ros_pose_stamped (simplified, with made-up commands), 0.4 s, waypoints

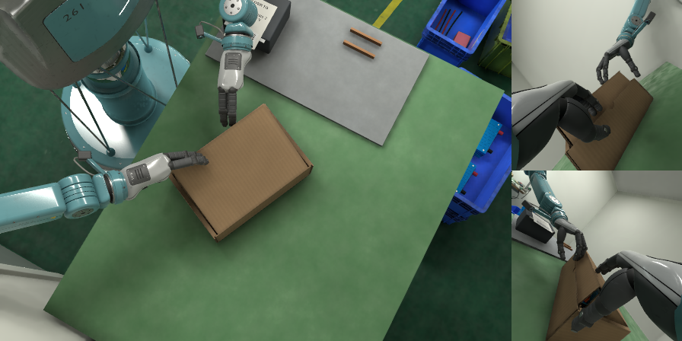R 423 -112 121, 25 45 -86, 42 75 52, 96, tips 16 -12 123, 21 96 126, 4 107 125. L 416 46 91, 43 -53 -73, -46 56 -69, 31, tips 15 -24 124, 21 -70 125, 4 -70 125. Base. Camera 729 -216 1408, -14 16 -98, 75 66 0
right_pose: {position: {x: 0.4232, y: -0.1118, z: 0.1207}, orientation: {x: 0.243, y: 0.932, z: 0.260, w: 0.066}}
right_gripper: {position: 0.0960}
right_thumb: {thumb_x: 0.0157, thumb_y: -0.0124, thumb_z: 0.1230}
right_index: {index_x: 0.0207, index_y: 0.0965, index_z: 0.1263}
right_middle: {middle_x: 0.0043, middle_y: 0.1065, middle_z: 0.1255}
left_pose: {position: {x: 0.4157, y: 0.0455, z: 0.0905}, orientation: {x: -0.314, y: 0.875, z: -0.348, w: 0.123}}
left_gripper: {position: 0.0314}
left_thumb: {thumb_x: 0.0151, thumb_y: -0.0236, thumb_z: 0.1242}
left_index: {index_x: 0.0212, index_y: -0.0696, index_z: 0.1252}
left_middle: {middle_x: 0.0041, middle_y: -0.0703, middle_z: 0.1252}
base: {forward: 0.0000, left: 0.0000, turn_left: 0.000}

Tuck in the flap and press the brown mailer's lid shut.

right_pose: {position: {x: 0.4195, y: -0.1127, z: 0.1084}, orientation: {x: 0.244, y: 0.936, z: 0.246, w: 0.062}}
right_thumb: {thumb_x: 0.0158, thumb_y: -0.0126, thumb_z: 0.1234}
right_index: {index_x: 0.0217, index_y: 0.0914, index_z: 0.1274}
right_middle: {middle_x: 0.0045, middle_y: 0.1066, middle_z: 0.1253}
left_pose: {position: {x: 0.4021, y: 0.0640, z: 0.1065}, orientation: {x: -0.315, y: 0.875, z: -0.348, w: 0.123}}
left_gripper: {position: 0.0331}
left_thumb: {thumb_x: 0.0153, thumb_y: -0.0230, thumb_z: 0.1245}
left_index: {index_x: 0.0212, index_y: -0.0688, index_z: 0.1257}
left_middle: {middle_x: 0.0034, middle_y: -0.0734, middle_z: 0.1260}
